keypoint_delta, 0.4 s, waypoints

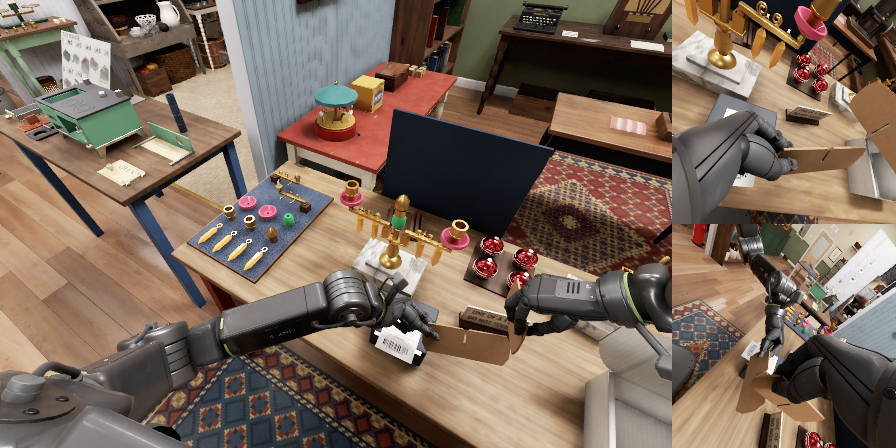R 278 430 200, -6 100 0, -83 -5 55, 0, tips 12 32 104, 19 42 105, 5 45 105, -9 36 47, -18 35 43. L 180 542 243, 78 39 -49, -22 -57 -79, 0, tips 13 -31 104, 21 -40 105, 6 -42 105, -8 -35 47, -18 -35 43. Base. Head 18 46. Camera 689, 0 72 69, 100 0 0

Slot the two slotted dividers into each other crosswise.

R494494512499500491500501492t503510496i498492497m500496498r500500500l500500500 L569481504476526486480522487t503484494i496508496m499507496r499499500l500500500
